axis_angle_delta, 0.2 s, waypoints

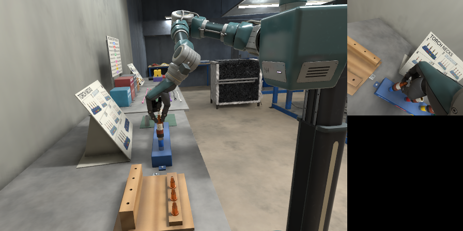R 476 -29 963, -1 0 -100, 100 -1 -1, 0, tips 10 37 123, 18 57 125, 6 43 69, -10 40 61, -21 39 55. Base. Camera 471 667 1180, -6 -96 -29, -100 8 -5

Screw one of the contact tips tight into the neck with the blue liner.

position: 0.1 0.0 -0.1; rotation: -0.01 0.00 -1.00 28.4; thumb: 0.9 2.6 -1.1; index: 0.3 -2.4 -1.2; middle: 0.0 0.0 -0.3; ring: 0.0 0.0 -0.2; little: 0.0 0.0 -0.2
base: 0.0 0.0 0.0
